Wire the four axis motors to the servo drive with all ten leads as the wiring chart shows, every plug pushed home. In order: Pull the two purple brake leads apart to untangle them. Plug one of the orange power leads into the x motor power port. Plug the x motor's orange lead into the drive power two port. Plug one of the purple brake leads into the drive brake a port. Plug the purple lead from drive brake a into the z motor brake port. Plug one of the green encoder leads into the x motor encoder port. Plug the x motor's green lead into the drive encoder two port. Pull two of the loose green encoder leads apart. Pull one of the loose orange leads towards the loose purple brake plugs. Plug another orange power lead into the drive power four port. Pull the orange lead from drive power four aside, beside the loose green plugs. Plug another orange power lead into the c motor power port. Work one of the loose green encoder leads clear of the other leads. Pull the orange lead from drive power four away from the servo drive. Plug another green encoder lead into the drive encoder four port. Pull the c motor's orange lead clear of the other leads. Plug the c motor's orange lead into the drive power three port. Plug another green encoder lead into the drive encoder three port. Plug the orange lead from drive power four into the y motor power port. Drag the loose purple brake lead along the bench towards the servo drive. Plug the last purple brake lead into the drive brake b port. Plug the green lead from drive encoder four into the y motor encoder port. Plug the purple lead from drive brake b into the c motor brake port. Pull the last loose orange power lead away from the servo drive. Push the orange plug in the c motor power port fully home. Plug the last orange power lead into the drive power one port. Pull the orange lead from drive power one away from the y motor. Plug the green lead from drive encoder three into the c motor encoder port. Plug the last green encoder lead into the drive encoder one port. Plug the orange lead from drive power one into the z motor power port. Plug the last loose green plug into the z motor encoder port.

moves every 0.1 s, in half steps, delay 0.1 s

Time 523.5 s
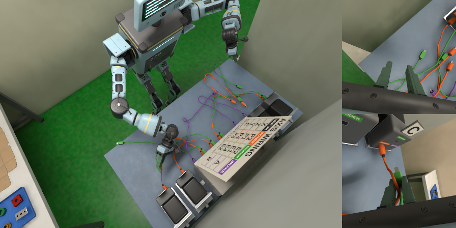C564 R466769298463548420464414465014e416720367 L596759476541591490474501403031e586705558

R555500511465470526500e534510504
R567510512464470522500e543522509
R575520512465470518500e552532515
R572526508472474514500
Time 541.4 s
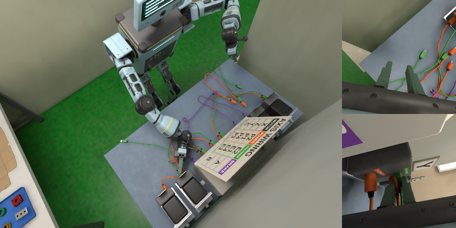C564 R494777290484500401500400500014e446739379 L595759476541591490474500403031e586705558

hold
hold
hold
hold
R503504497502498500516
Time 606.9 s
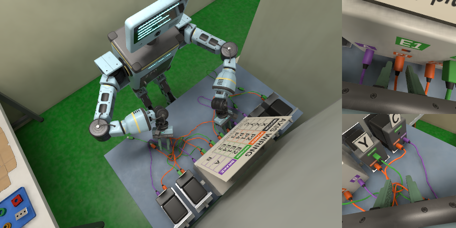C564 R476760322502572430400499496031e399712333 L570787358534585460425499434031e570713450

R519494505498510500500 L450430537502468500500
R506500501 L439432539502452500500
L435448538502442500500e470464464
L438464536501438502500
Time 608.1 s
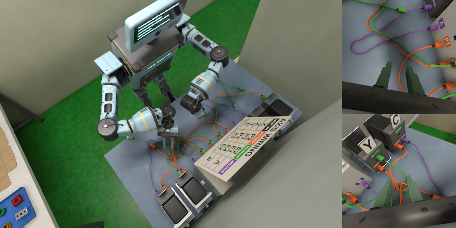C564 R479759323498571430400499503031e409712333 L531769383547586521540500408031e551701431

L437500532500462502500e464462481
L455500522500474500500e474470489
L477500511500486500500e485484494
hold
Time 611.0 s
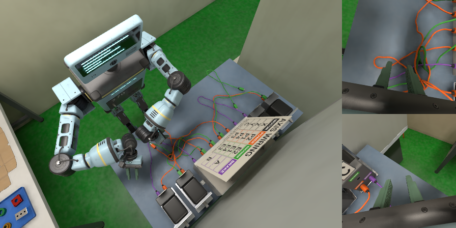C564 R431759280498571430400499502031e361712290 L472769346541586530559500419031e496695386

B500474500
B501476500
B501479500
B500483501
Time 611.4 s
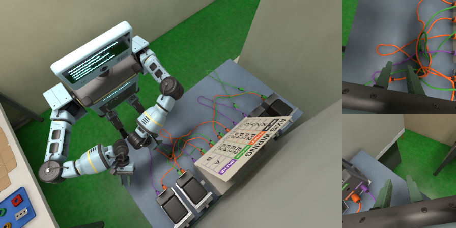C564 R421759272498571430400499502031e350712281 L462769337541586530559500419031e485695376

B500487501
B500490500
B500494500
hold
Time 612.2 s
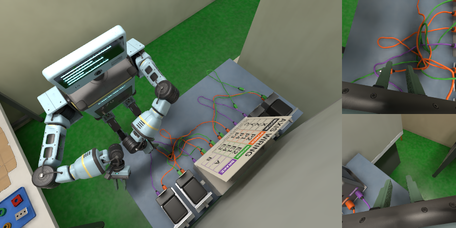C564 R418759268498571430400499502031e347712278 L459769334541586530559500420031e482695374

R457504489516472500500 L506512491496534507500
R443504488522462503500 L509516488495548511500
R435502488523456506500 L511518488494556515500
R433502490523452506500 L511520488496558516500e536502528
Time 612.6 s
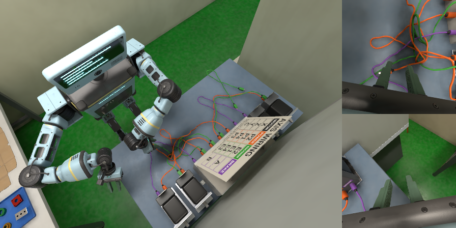C564 R409759266510579439402499482031e329711279 L460771332542589518538501407031e486695376

R433502490523454508500 L511522488498558516500e533500527
R434502490522458510500 L509522488498558516487
R450502492517468508500 L507524487500558516500
R468502494511478505500 L505528489502560515500
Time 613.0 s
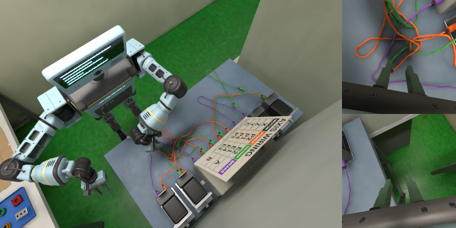C564 R393760264523589461415499448031e302710288 L462776329532595497489500401020e495697384

R486502499 L504532491505558514500
L502532492505552512500e517518514
R500500500500500502500 L501524494504540509500
L501514496503526505500
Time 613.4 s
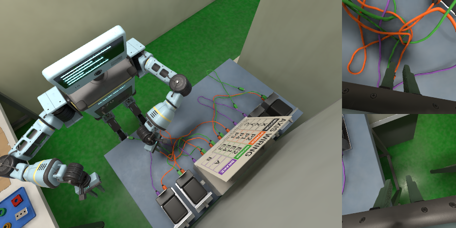C564 R390760263524591466419500442031e300710289 L463783327520597489450501414018e500701387

L500508498501512502500
hold
hold
hold
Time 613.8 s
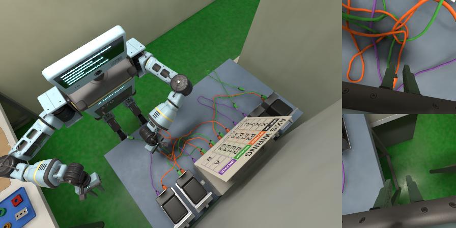C564 R390760263524591466419499442031e300710289 L463784327517598489443501418018e500702388

L498504501
L498508501
L496518501500502500500
L496524501
L495528503
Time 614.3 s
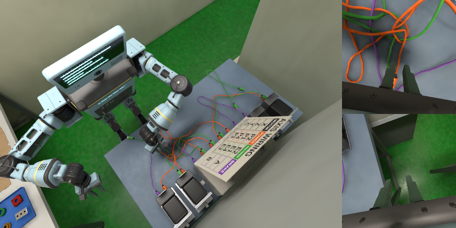C564 R390760263524591466419499442031e300710289 L462786327517598489442501418018e500703387

L495530503
L495530503500502500500
L496530501
L498528501
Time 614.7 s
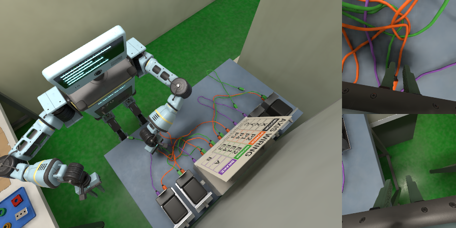C564 R390760263524591466419499442031e300710289 L461794328517598489441501419018e499708386

L500524500
L500514500e497502497
L500506500
hold
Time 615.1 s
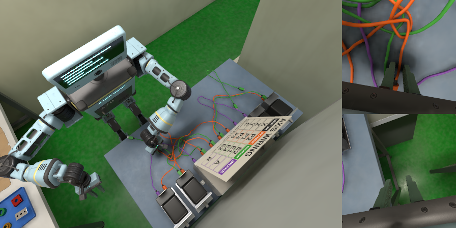C564 R390760263524591466419499442031e300709289 L461798328517598488441501419018e498710385

hold
L500500500500500500482
hold
hold
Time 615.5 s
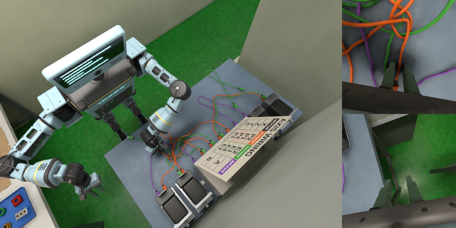C564 R390760263524591466419499442031e300710289 L461798328517598488441501419011e498710385

hold
hold
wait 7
L500488500
L500472500
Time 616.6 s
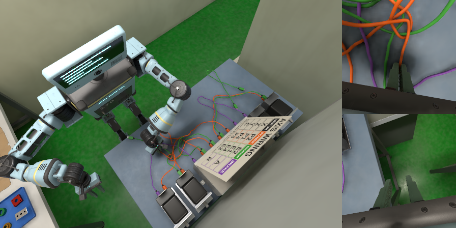C564 R390760263524591466419499442031e300710289 L461798328517598488441501419004e498710385

L501450502
L503434505500504500500
L503422511500512500500e517448525
L503420519500518500500e516442529
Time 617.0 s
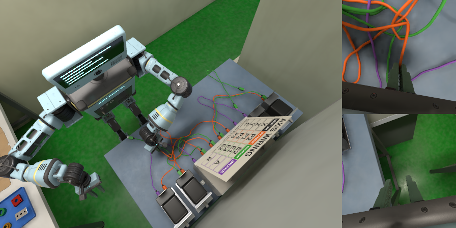C564 R390760263524591466419499442031e300710289 L461786328517598488439500421004e501701389

L504422526500522500500
L507426531502528500500
L510438542502536500500
L512450550502542500500
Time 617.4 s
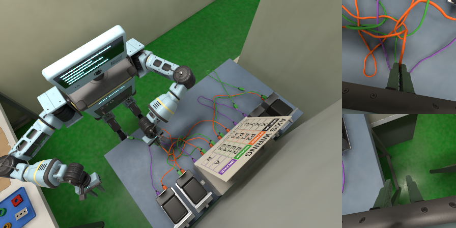C564 R390760263524591466419499442031e300710289 L463769335514598485425500434004e506691399

L516464562502550500500
L519476573502558500500e539488586
L522480578501560502500e535492593
L522482578504560501500
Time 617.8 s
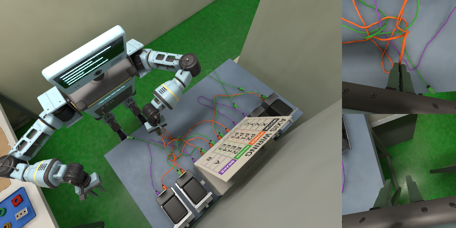C564 R390760263524591466419499442031e300710289 L466762349506598482405500468004e514689417

L522486578504560501500
L525490576502560500500
L531500574502558500500
L536512571502554499500
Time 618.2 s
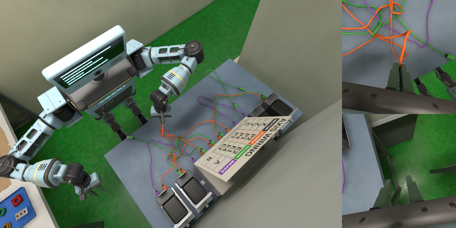C564 R390760263524591466419499442031e300710289 L472759366497598482401500513004e519692439

L541522568502550499500e503528589
L544528564500548500500e494530589
L544532562500546500500
L546532565500548498500
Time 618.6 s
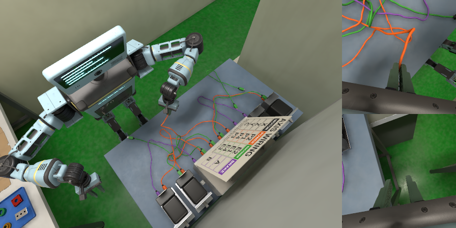C564 R390760263524591466419499442031e300710289 L481764381491598485413499549004e519699460

L546532565500548498500
L542532562500546500500
L538538555502540500500
L533546543500532498500
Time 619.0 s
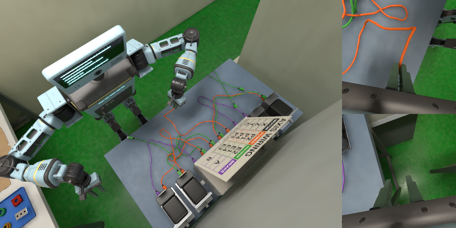C564 R390760263524591466419499442031e300710289 L489770393487598488432499573004e516705473

L526554529500522498500
L518558519500514500500
L513558514500510500500
L510556511500508500500
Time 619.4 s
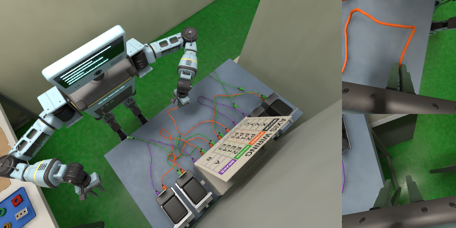C564 R390760263524591466419499442031e300710289 L495783400485598492447499585004e513710479

L507550506
L503544503e505504487
L502538500e506502485
L502532500499500498540e505500489
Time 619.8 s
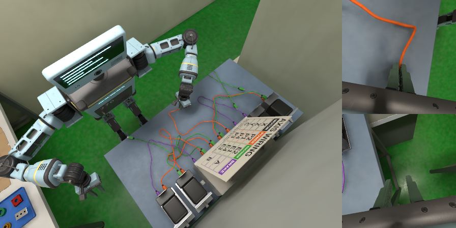C564 R390760263524591466419499442031e300710289 L496793402484598492450499586004e514712478

L500524502500500500540e503502495
L500514500500500500537
hold
hold
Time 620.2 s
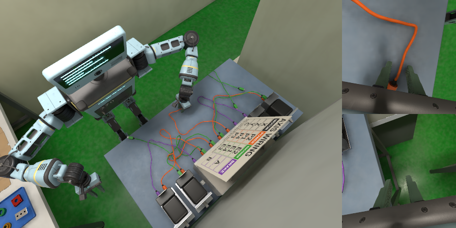C564 R390760263524591466419499442031e300710289 L496798402485598492450499586046e515712476

hold
L500498500
L500488500
L498476500
L498456500
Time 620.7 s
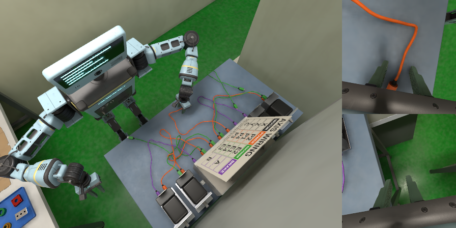C564 R390760263524591466419499442031e300710289 L496797402485598492450499586047e515712476

L500442500
L500436500
L500438500
L500454500
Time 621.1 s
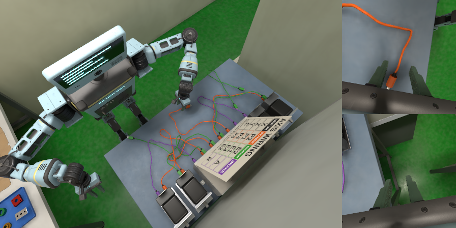C564 R390760263524591466419499442031e300710289 L496784402485599492449500586047e512710481

L500470500
L500486500
L500496500
hold
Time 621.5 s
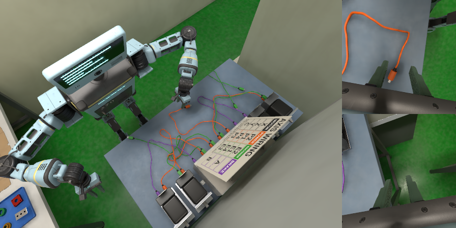C564 R390760263524591466419499442031e300710289 L496778402485599492450499586047e512709482

hold
R504502507500490500500
R510506519500478500500
R516510537500462498500
R521514550499448498500
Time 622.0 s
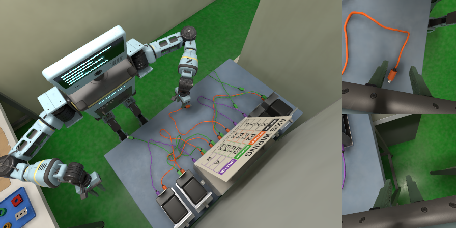C564 R392761266528591469426499433031e299710290 L496778402485599492450499586047e512709482

R523516555498440500500
R525516558500436500500e498498501
R523514555500434498500e498496501
R522512555500434498500
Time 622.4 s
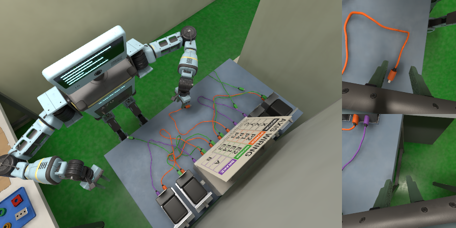C564 R396764277538591482458499409031e298711290 L496778402485599492450499586047e512709482

R518514554500434498500
R518514554500434498500
R518514554500434498500
R516514551500434498500
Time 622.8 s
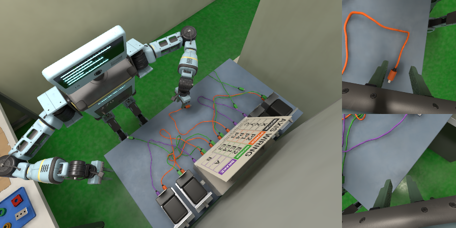C564 R400767289543590503507500400031e299711290 L496778402485599492450499586047e512709482

R516512551500434498500
R514512553500434498500e535500482
R512512552500434498500
R512512550502436499500
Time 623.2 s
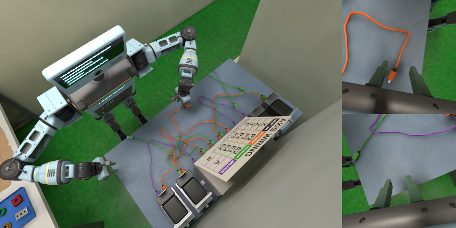C564 R404770301538589524554500416031e306713286 L496778402485599492450499586047e512709482

R512516552502434499500
R512514550500434498500
R510514550500434500500e567506479
R511512548502434500500e568506482
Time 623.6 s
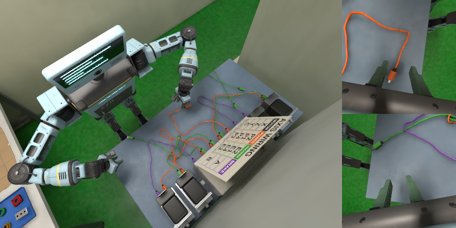C564 R406773312522589541588500452031e317715282 L496778402485599492450499586047e512709482

R509512546502436500500e576506486
R509512548502436500500
R509514546502436500500
R509514546502434499500
